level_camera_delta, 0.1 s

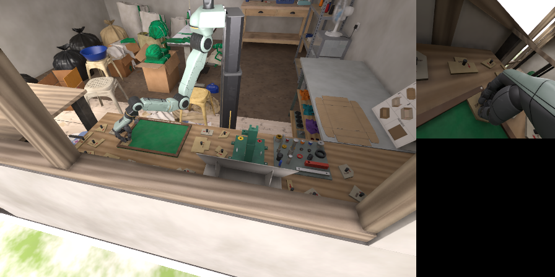R -550 851 872, 0 100 -3, -96 0 -27, 5, tips 20 42 148, 31 65 150, 8 68 150, -13 50 71. Base. Camera 886, -2 70 71, 100 2 0

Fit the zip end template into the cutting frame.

R500500500500500500499r500500501 B500500500
